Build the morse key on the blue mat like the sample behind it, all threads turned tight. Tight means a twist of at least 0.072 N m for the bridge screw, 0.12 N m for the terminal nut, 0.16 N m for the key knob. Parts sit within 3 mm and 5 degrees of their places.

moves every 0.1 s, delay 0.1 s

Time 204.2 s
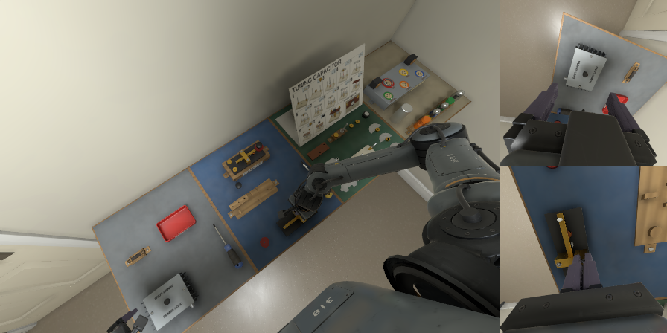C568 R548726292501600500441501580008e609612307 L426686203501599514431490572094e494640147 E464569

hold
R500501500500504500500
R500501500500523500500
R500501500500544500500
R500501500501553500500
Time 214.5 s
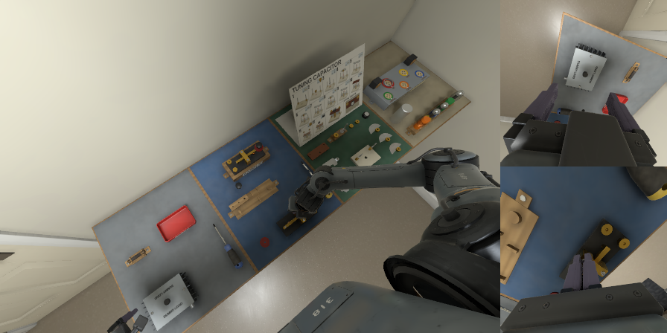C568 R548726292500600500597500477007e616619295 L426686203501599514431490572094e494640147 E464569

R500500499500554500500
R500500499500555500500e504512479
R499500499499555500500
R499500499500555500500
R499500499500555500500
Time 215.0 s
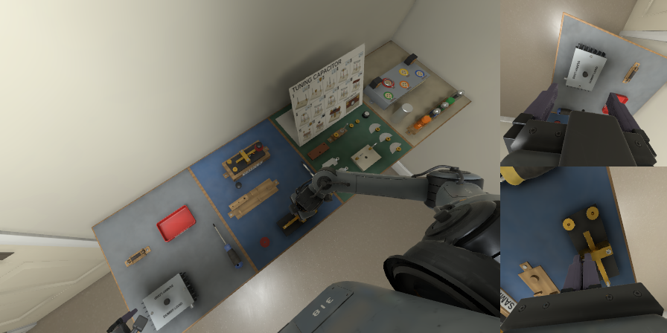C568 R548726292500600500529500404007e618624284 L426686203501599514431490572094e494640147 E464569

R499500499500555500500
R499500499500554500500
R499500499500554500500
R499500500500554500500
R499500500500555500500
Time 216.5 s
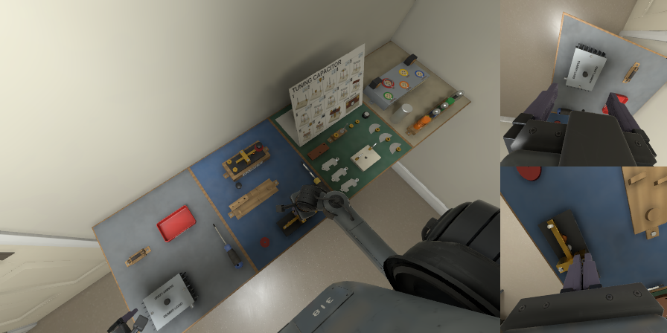C568 R548726292500600500469500595007e597641226 L426686203501599514431490572094e494640147 E464569

R500500499500505500500
hold
hold
R500500499500499499510
R500500499500499499509
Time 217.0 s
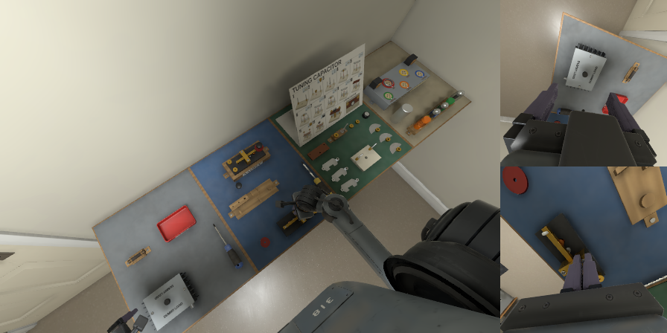C568 R548726292500600500479500598007e596641223 L426686203501599514431490572094e494641147 E464569

hold
hold
hold
hold
hold
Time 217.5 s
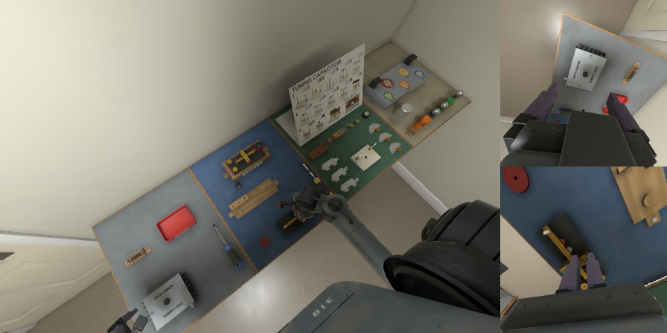C568 R548726292501600500478500598016e596641224 L426686203501599514431490572094e494640147 E464569

hold
hold
R498487500500492501500
R497476499500483501500
R496480496499469501500
R496490495499456502539e492505504
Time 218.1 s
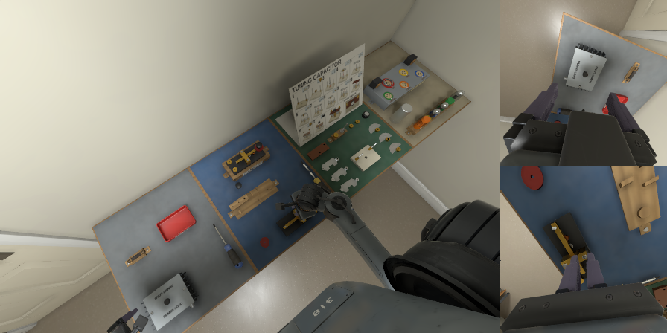C568 R547720291499600500460500592016e594641221 L426686202501599514431490572094e494640147 E464569

R495496496498451502500e495507512
R496497496498451501500e493507515
R495499494497451501500e490507514
R496500494497450501500e484506505
R495500495497451500500e479505497
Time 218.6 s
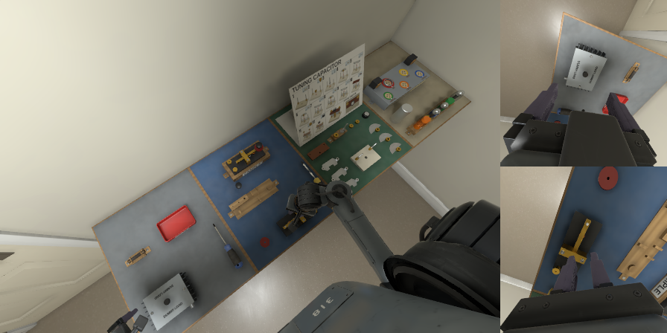C568 R545717289499600495403500522034e591644227 L426686203501599514431490572094e494640147 E464569

R495501494497451500500e482504495
R495500494498450500500e491502496
R497500495498450499500e500501499
R497500495498450498500e507500505
R497500496499450498500e514500512
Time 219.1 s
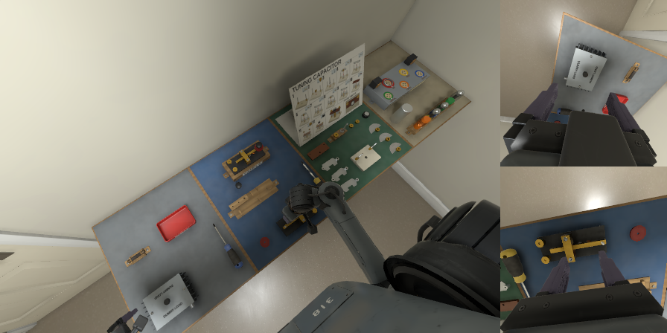C568 R542717286506600493425500434055e584645226 L426686202501599514431490572094e494640147 E464569

R497500497499450498500e519500517
R497500497499451498500
R495500497499451498500e526497528
R495500497500451498500e529495534
R495500497501452498500e529494543
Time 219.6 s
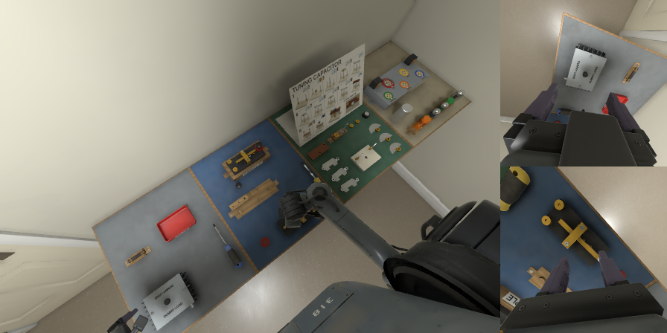C568 R540717284514599502511500401055e595644236 L426686203501599514431490572094e494640147 E464569

R494500497501452498500e526491555
R493500497501453498500
R493500497502454498500
R494501496502456498500e511475570
R494502495502457499500e507473558
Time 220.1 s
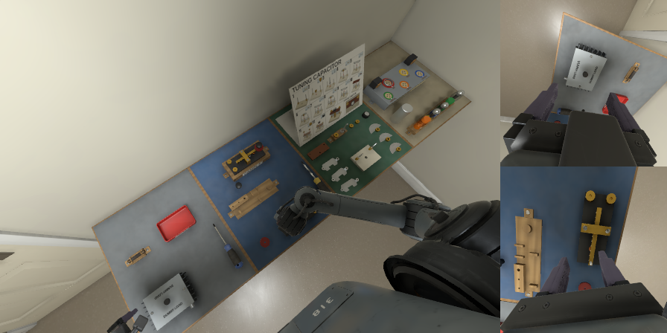C568 R536717282510598517585500448055e608637270 L426686203501599514431490572094e494640147 E464569

R492501494503457500500e503471553
R490500495503458500500e498473548
R490500495503459501500e492476540
R489501494504460502500e488479536
R490501492505461503500e482481533
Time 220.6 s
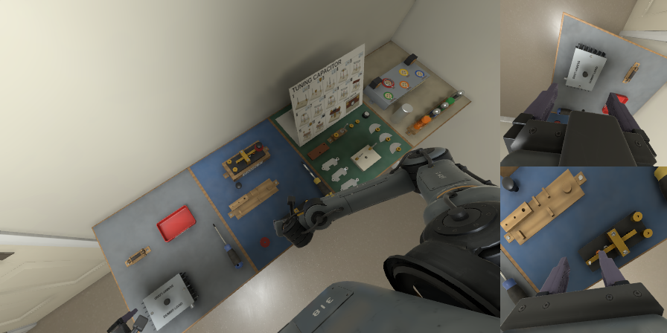C568 R532718279494596525597500525055e608623297 L426686203501599514431490572094e494640147 E464569

R490501492505462503500e479484529
R490502492504464503500
R490503490504466504500
R489503489504468506500
R488503488504470507500e494498504
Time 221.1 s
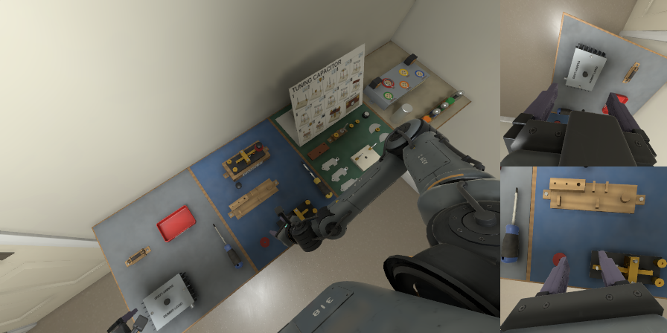C568 R526719275470593522558500581055e598616311 L426686203501599514431490572094e494640147 E464569

R486503487504472509500e501503497
R485504484504475511500e504506494
R483504483503477512500e503508492
R482505483502478513500
R483507484501479513500
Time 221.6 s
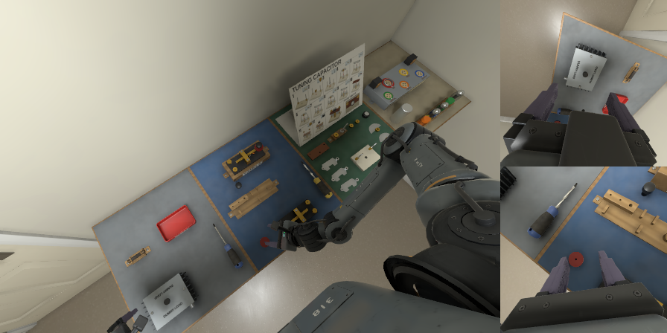C568 R518721267445583507513500599055e597617310 L426686202501599514431490572094e494640147 E464569

R486511485500482512500
R491516490499488508500
R496518495499495503500
R499512499
R500504500500500500500
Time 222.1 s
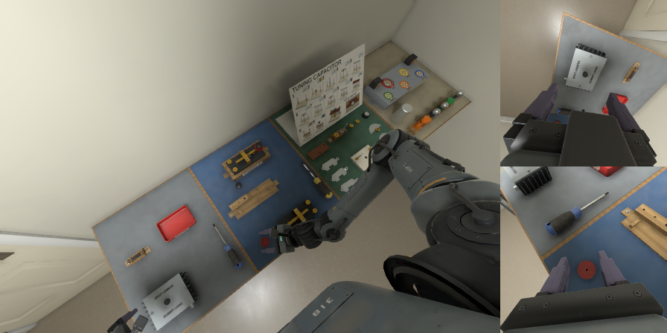C568 R512729262434574493490500599055e592622308 L426686203501599514431490572094e494640147 E464569

hold
R500500500
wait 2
R501507501
R502514501
R501515500
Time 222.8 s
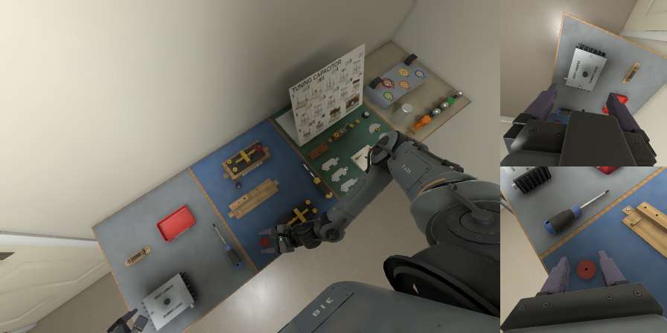C568 R513730262434574493490500599055e591623307 L426686203501599514431490572094e494640147 E464569

R500512500
R500507500
hold
hold
R501500500500500500471
hold
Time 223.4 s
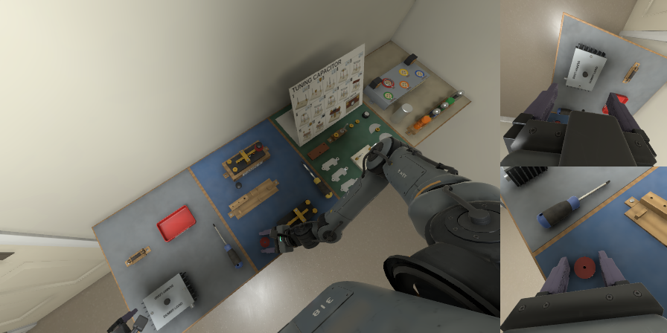C568 R513735262433574493490500599055e589626305 L426686203501599514431490572094e494640147 E464569

R500500500
hold
hold
hold
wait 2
R504486502500503500500
